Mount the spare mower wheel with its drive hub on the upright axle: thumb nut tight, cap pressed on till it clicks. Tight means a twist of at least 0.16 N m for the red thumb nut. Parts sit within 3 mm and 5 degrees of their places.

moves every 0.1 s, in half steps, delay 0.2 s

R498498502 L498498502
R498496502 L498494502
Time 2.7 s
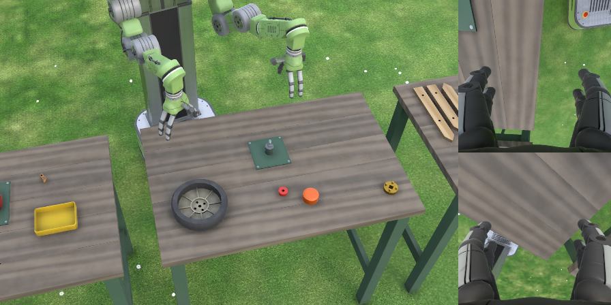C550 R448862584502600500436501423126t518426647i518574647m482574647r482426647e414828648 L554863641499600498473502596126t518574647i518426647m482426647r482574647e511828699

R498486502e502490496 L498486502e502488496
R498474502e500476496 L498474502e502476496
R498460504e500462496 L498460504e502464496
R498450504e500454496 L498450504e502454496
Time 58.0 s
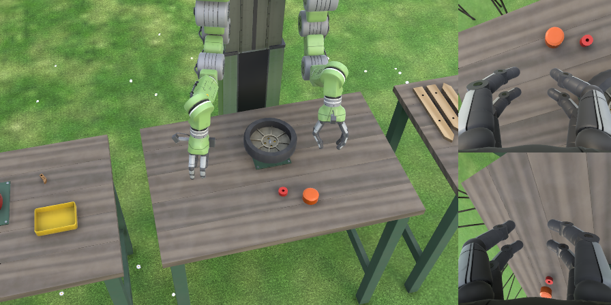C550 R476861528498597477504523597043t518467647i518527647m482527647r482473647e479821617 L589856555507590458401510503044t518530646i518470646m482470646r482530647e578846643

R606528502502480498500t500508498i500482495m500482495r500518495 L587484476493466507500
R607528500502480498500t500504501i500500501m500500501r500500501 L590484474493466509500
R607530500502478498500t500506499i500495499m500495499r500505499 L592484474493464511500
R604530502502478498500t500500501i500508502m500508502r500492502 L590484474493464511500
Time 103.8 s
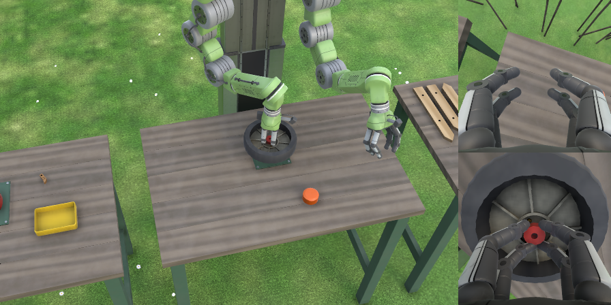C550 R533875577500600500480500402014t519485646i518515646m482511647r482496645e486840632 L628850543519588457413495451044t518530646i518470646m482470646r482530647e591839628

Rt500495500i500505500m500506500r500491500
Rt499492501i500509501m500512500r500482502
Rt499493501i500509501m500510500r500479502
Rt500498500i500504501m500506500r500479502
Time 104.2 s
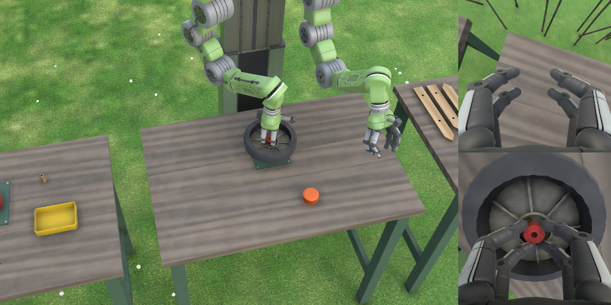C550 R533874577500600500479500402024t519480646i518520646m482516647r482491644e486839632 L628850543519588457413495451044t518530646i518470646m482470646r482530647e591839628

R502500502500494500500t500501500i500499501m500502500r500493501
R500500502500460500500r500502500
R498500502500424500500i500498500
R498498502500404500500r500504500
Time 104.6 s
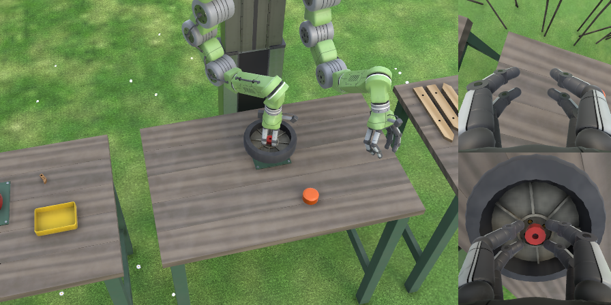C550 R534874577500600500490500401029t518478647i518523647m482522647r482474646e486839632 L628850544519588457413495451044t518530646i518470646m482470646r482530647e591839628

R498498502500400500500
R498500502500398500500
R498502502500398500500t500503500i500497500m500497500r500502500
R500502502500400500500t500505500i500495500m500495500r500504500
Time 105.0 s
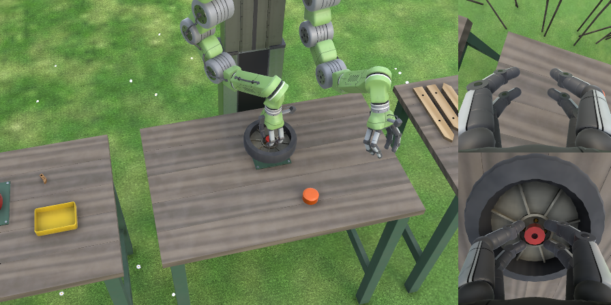C550 R534874577500600500556500417028t518478647i518522647m482522647r482478646e485836633 L628850544519588457413495451044t518530646i518470646m482470646r482530647e591839628

R500502502500400500500t500505500i500495500m500495500r500504500
R500500502500400500500t500505500i500495500m500495500r500504500
R498500502500404500500t500505500i500495500m500495500r500504500
R498500502500422500500t500505500i500495500m500495500r500504500
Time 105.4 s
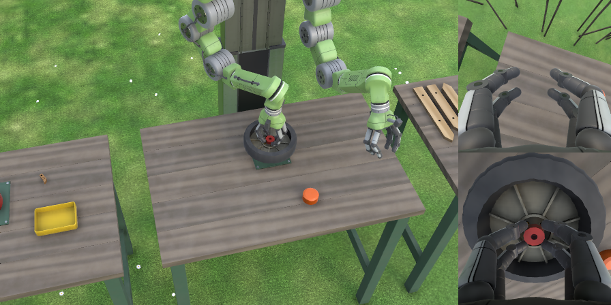C550 R534875577500600500596500473017t518484647i518517647m482517647r482482646e485833633 L628850544519588457413495451044t518530646i518470646m482470646r482530647e591839628

R498502502500448500500t500505500i500495500m500495500r500504500
R500502502500482500500t500503499i500495498m500495498r500505498
R500502502500506500500t500510495i500483492m500484492r500517493
R498500502500518500500t500518490i500473485m500474485r500528486
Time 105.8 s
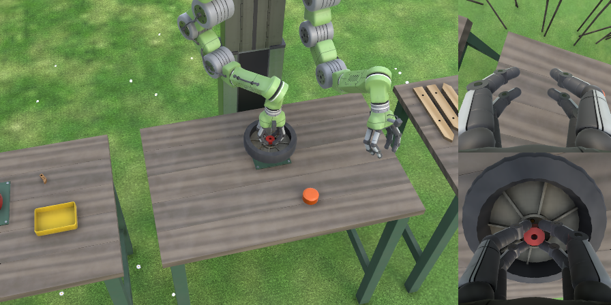C550 R534875577500600500599500512008t519489647i518513647m482512647r482484647e484831634 L628850544519588457413495451044t518530646i518470646m482470646r482530647e591839628

R498500502500518500500t500521488i500470482m500469482r500531483
R500498502500512500500t499519490i500472484m500471484r500529484
hold
Re498484504
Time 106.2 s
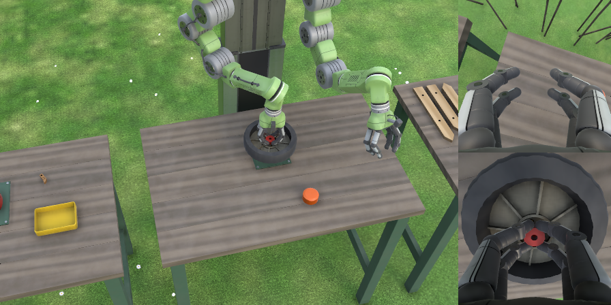C550 R534876577499600500600501502000t520492645i518508645m482510645r482488645e484832633 L628850543519588457413495451044t518530646i518470646m482470646r482530647e591839628

Re496484504
hold
hold
R498498502500520500500
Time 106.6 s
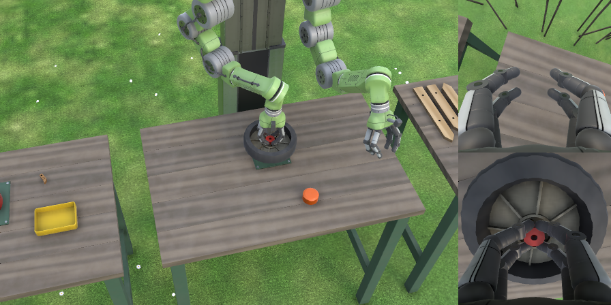C550 R534876577500600500600500503000t520492645i518508645m482509645r482488645e484830634 L628850544519588457413495451044t518530646i518470646m482470646r482530647e591839628

R498498502500534500500
R498498502500544500500
R500498502500496500500
hold
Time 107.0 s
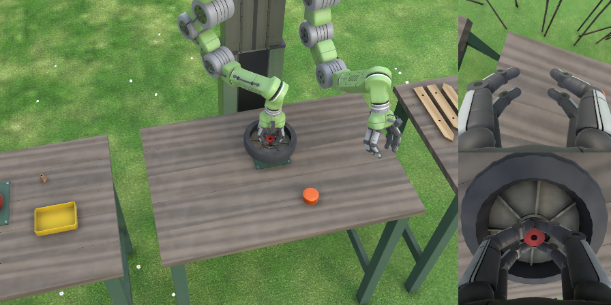C550 R534876577500600500600500497000t520492645i518508645m482509645r482488645e484831634 L628850544519588457413495451044t518530646i518470646m482470646r482530647e591839628

hold
hold
hold
R498496502500512500500t499517491i500475485m500475485r500526486 L474506495500500502500t500505500i500495500m500494500r500506500
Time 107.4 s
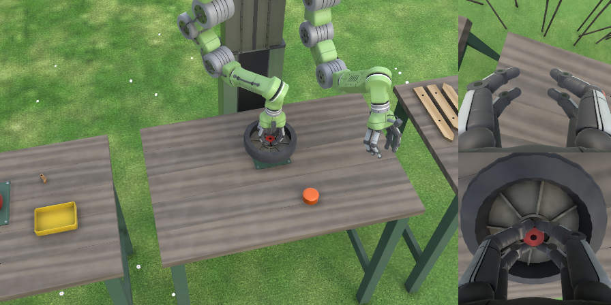C550 R534876577500600500600500505000t520492645i518508645m482508645r482489645e484830634 L628850543519588457413495451044t518530646i518470646m482470646r482530647e591839628

R498492502t499509496i500485493m500485493r500516493 L449514486500502504500t500509500i500491500m500490500r500510500
Rt499493501i500505500m500505500r500498500 L424524479497504508500
R498488502t499486502i500513502m500513502r500489502 L410528475497504510500r500505500
R498466502t499485502i500516502m500514502r500487502 L401534472497504510500
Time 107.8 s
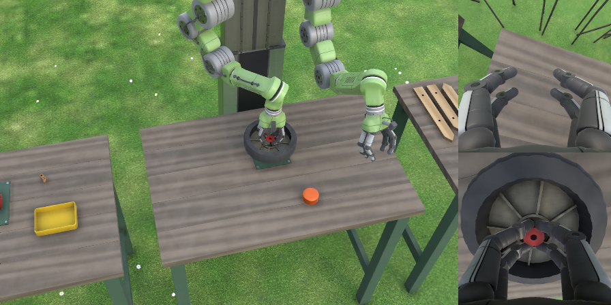C550 R534875577500600500600500505002t520491645i518509645m482510645r482489645e484830634 L620853540516588456413492452059t518538646i518463646m482462646r482538647e588840628

R496440500t499494501i500510502m500508502r500493502 L401534472499504510500
R477436487500498500500t499498500i500506500m500504500r500496500e505472489 L403540472505504511500i500499500
R455442471500486500500i500501500r500499500e504480486 L405546471513504510500
R435460452500474502500e500488484 L407550467519504508500
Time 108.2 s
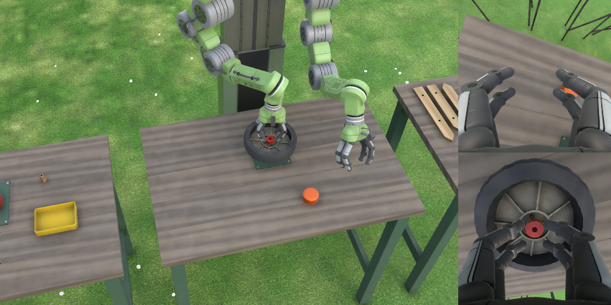C550 R532866576500600500600500502027t519479647i518522647m482521647r482479647e485826633 L600860534509590456412486454062t518539646i518461646m482461646r482539647e582842627

R420476440500468502500i500499500m500499500e500490482 L409554469523504509500
R413488435500464502500m500499500e498494480 L411556471523502507500
R409488437498464502500e497492475 L414554474523502507500
R411488437498464502500e498494470 L426544477521502507500
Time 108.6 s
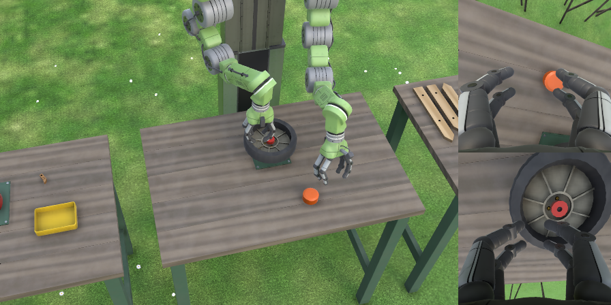C550 R517860565500600500597500523028t518478647i518522647m482521647r482478647e484824629 L581872528503596471412489454062t518539646i518461646m482460646r482539647e577839618

R413486437498464502500e496492461 L444532483515502506500e489484471
R413486437498464502500e493492453 L469518492e490484479
R413486437498464502500e492488451 L488506499502500502500e497490492
R414486440496464504500 Le500496496
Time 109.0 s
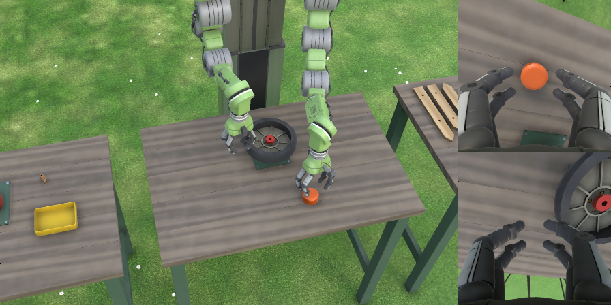C550 R499858551500600499589500546028t518478647i518522647m482521647r482478647e483822622 L569880524500598482412491454062t518539646i518461646m482460646r482539647e573835611

R418488442493466507500
R422488443487468511500
R426488445482468514500
R428488447480468516500
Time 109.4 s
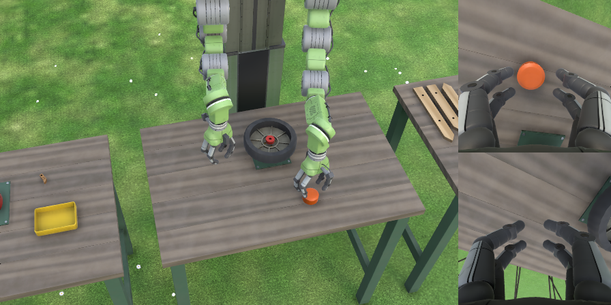C550 R482855538498600495575505565028t518478647i518522647m482521647r482478647e481820614 L569880524499598482412491453062t518539646i518461646m482460646r482539647e573835611

R428488447480470516500
R426488447478470516500
R426490447478470516500
R426490447480468516500
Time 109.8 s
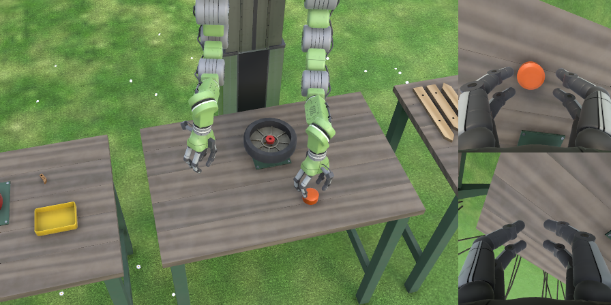C550 R467853526491598481559521578028t518478647i518522647m482521647r482478647e478822609 L569879524499598482412491453062t518539646i518461646m482460646r482539647e573835611

R428490447480470514500
R428488445478470514500
R432488448478470514500
R441490455482474514500
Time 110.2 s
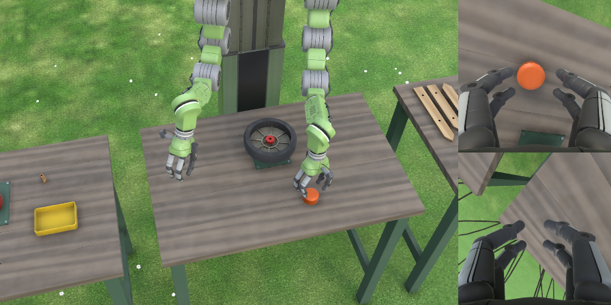C550 R451851515488593466539536585028t518478647i518522647m482521647r482478647e473825605 L569880524499598482412491453062t518539646i518461646m482460646r482539647e573835611

R456492467487480511500
R476494481
R493496495494496503500
R502498502
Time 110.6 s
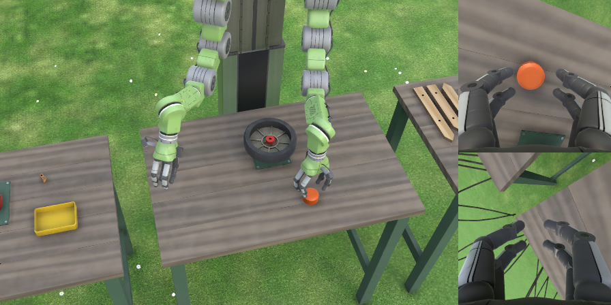C550 R441850507487589456524546586028t518478647i518522647m482521647r482478647e469825602 L569880524499598482412491453062t518539646i518461646m482460646r482539647e573835611

hold
R504496502500500500500
hold
R502498500 L504500502
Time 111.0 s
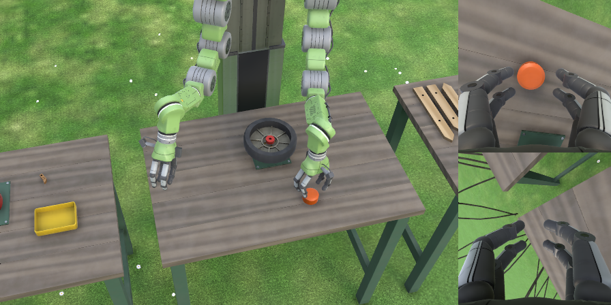C550 R441850507487588455523547585028t518478647i518522647m482521647r482478647e469826603 L569879524499598482412491453062t518539646i518461646m482460646r482539647e573835611

hold
hold
hold
R502498504 L502502502508500499500
